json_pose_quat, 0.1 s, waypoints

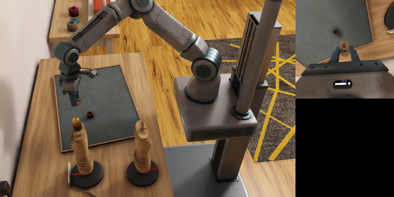R 621 98 141, 1 1 -100, 17 99 1, 32. Base. Camera 438 1070 1014, -9 -73 -67, -99 11 1
{"arm": {"position": [0.621, 0.098, 0.141], "rotation": [0.006, 0.086, 0.996, 0.005], "gripper": 0.032}, "base": [0.000, 0.000, 0.000]}

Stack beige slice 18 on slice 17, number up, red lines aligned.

{"arm": {"position": [0.566, 0.143, 0.221], "rotation": [0.002, 0.234, 0.972, 0.004], "gripper": 0.028}, "base": [0.000, 0.000, 0.001]}
